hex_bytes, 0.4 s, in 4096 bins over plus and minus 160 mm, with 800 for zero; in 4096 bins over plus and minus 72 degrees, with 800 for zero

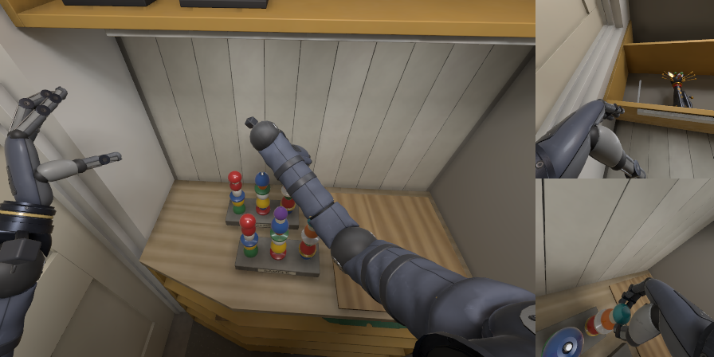R 73 542 525, 0 100 1, 84 0 54, 31, tips 14 23 124, 24 70 126, 6 68 125, -10 43 56, -22 42 51. L -293 233 328, 49 3 87, 48 82 -30, 96, tips 15 12 123, 21 -106 124, 4 -106 125, -13 -107 122, -28 -104 102. Camera 787, 0 73 68, 100 0 0

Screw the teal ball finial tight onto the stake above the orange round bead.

8058167F78057F34449217F779A8038038528038008578048017F181B8008008007FE7FF7FE800800800000800800800800800800800800800800800800800800800
